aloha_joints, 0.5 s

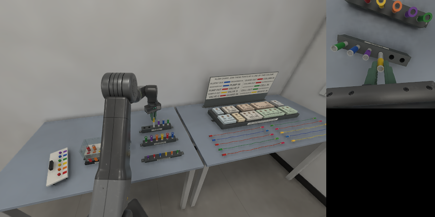R joints 44 53 57 0 70 -36, 476 -486 118, 0 0 -100, 13 99 0, 13. Torso joints 431. Base. Camera -102 -62 691, 62 -55 -56, -67 -74 0
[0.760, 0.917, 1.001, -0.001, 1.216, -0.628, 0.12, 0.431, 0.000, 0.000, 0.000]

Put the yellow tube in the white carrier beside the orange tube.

[0.673, 0.739, 1.098, -0.001, 1.299, -0.542, 0.07, 0.431, 0.000, 0.000, 0.000]
